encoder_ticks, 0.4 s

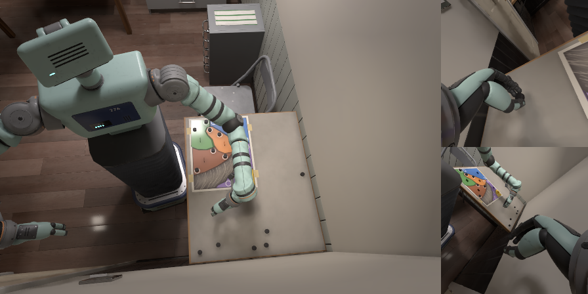R joints 65 77 -34 114 141 -90 6, 402 -198 359, 0 1 -100, 27 96 1, 15, tips 13 25 105, 18 53 105, 3 54 105. L joints 21 44 -10 91 107 -96 -29, 448 288 59, 1 -1 -100, -29 96 -2, 13, tips 13 -26 104, 20 -51 105, 6 -52 105. Torso joints 329. Base. Camera 572 207 1137, -33 15 -93, 30 95 4
2790,2924,1659,3340,3658,1022,2119,15,13,25,105,18,53,105,3,54,105,2287,2546,1937,3085,3271,952,1713,13,13,-26,104,20,-51,105,6,-52,105,329,0,0,2048

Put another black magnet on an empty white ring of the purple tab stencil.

2789,2922,1657,3338,3655,1022,2118,15,13,26,104,18,53,105,3,54,105,2090,2617,2053,3181,3348,945,1635,0,14,-34,102,19,-47,104,5,-49,104,329,0,0,2048
